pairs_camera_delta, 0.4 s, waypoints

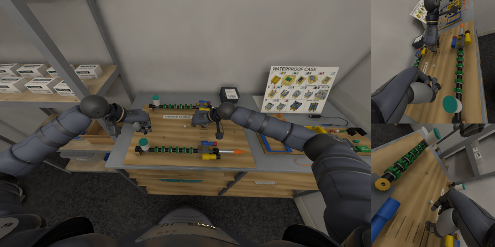R 74 16 694, 6 33 94, -99 -11 11, 16, tips 15 26 124, 15 69 126, 6 44 74, -10 40 66, -22 39 59. L -182 36 559, 0 63 77, -82 45 -37, 0, tips 35 -65 102, 21 -42 64, 5 -41 64, -10 -37 59, -22 -37 55. Base. Head 2 50. Camera 630, 0 -64 -77

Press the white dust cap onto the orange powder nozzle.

R: position x=-68 y=-15 z=+51 rotation rx=+8.1 ry=+2.1 rz=+1.1 grip=+1 thumb thumb_x=+0 thumb_y=-1 thumb_z=+0 index index_x=+0 index_y=+0 index_z=+0 middle middle_x=+0 middle_y=+0 middle_z=+0 ring ring_x=+0 ring_y=+0 ring_z=+0 little little_x=+0 little_y=+0 little_z=+0 | L: position x=-91 y=-30 z=-8 rotation rx=-0.4 ry=-9.2 rz=-11.1 thumb thumb_x=+0 thumb_y=-1 thumb_z=+0 index index_x=+0 index_y=+0 index_z=+0 middle middle_x=+0 middle_y=+0 middle_z=+1 ring ring_x=+0 ring_y=+0 ring_z=+0 little little_x=+1 little_y=+0 little_z=+0 | base forward=+0 left=+0 turn_left=+0.0 | head pan=+0.1 tilt=+0.0
